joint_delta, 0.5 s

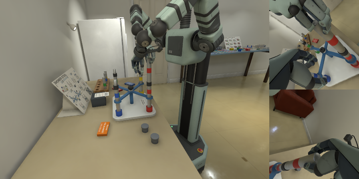R joints 140 17 54 113 9 -31 -74, 368 57 366, 4 2 -100, -20 98 1, 20, tips 13 22 104, 21 53 105, 5 55 105, -8 36 47. L joints 144 13 10 104 -27 -40 -74, 457 94 322, -2 1 -100, 4 100 1, 45, tips 13 -10 104, 20 -69 105, 5 -68 105, -8 -33 55. Torso joints 751. Base. Camera 779 717 521, -39 -83 -40, -90 44 -5

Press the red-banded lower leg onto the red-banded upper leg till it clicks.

R501500500499500499500514t500492500i500509500m500509500r500500502 L500500500501500501499499t500500500i500500500r500500500 B500500500
